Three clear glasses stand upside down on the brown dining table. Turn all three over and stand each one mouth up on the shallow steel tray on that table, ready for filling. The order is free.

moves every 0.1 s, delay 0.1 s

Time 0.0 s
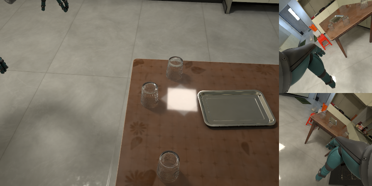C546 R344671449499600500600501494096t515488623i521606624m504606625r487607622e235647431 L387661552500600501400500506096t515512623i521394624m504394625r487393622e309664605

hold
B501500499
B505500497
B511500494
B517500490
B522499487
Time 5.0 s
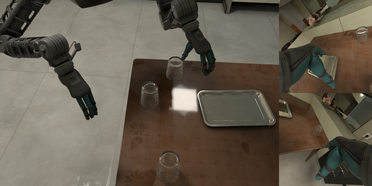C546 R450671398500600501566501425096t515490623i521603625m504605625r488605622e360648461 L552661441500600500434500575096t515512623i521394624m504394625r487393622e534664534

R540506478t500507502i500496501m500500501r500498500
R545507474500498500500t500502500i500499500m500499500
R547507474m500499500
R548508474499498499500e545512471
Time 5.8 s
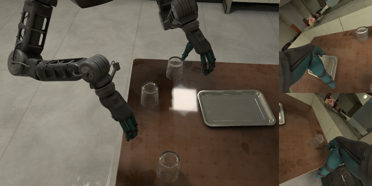C546 R487677379499600501569501428091t515493624i521600625m504600625r488601622e392655433 L552661441500600501434500575096t515512623i521394624m504394625r487393622e535664534

R548510475499498499500
R548512474
R547515475500499499500
R542517478499499499500
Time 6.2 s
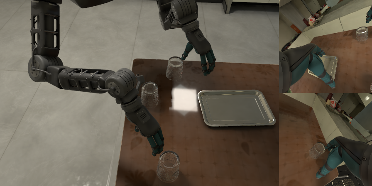C546 R508682368499600501571501429091t515493625i521600625m504600625r488601622e414654427 L552661441500600500434500575096t515512623i521394624m504394625r487393622e535664534

R535517482499498499500
R526515487
R517510491
R508506496
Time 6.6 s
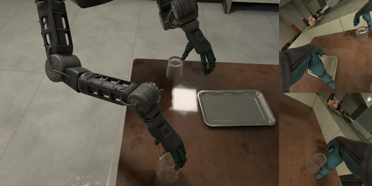C546 R523688360500600500572500431091t515493625i521600625m504600625r488601622e430650424 L552661441500600500434500575096t515512623i521394624m504394625r487393622e535664534

hold
hold
hold
hold
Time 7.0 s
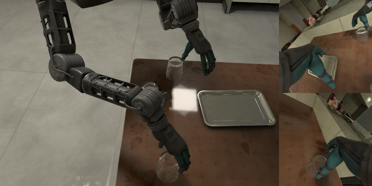C546 R525690359500600500572500431091t515493625i521600625m504600625r488601622e432649424 L552661441500600500434500575096t515512623i521394624m504394625r487393622e535664534

R499502500
R498504499
R498505499
R498505499
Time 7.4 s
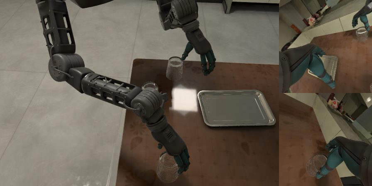C546 R525691359500600500572500431091t515493625i521600625m504600625r488601622e432650424 L552661441500600500434500575096t515512623i521394624m504394625r487393622e535664534

R498505499
R499506499
R500506500
R500505500
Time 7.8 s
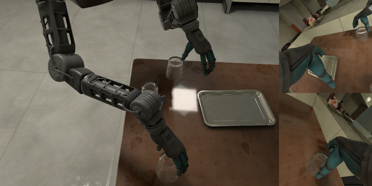C546 R524693358500600500572500431091t515493625i521600625m504600625r488601622e431650425 L552661441500600500434500575096t515512623i521394624m504394625r487393622e535664534

R500505500
R500505500
R500505500
R500505500
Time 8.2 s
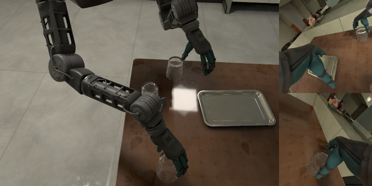C546 R524696358500600500572500431091t515493625i521600625m504600625r488601622e432650425 L552661441500600500434500575096t515512623i521394624m504394625r487393622e535664534

R500506500
R500506500
R500505500
R500505500
